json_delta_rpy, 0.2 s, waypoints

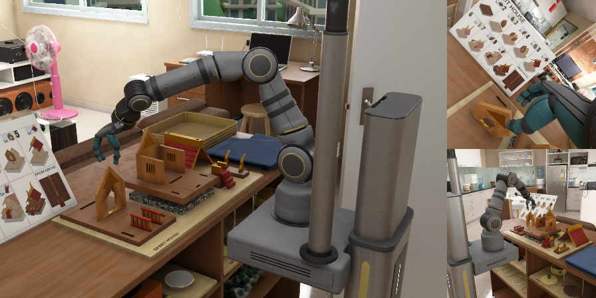R 535 210 192, 0 0 -100, 100 2 0, 38, tips 13 14 105, 20 64 106, 5 65 105. Base. Camera -419 1183 728, 48 -80 -36, -86 -52 0

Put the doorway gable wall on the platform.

{"arm": {"position": {"x": 1.8, "y": 0.9, "z": -1.7}, "rotation": {"roll": 0.1, "pitch": -0.1, "yaw": -1.3}, "thumb": {"thumb_x": 0.1, "thumb_y": 0.1, "thumb_z": 0.0}, "index": {"index_x": 0.0, "index_y": -0.2, "index_z": 0.0}}, "base": {"forward": -0.1, "left": 0.0, "turn_left": 0.0}}
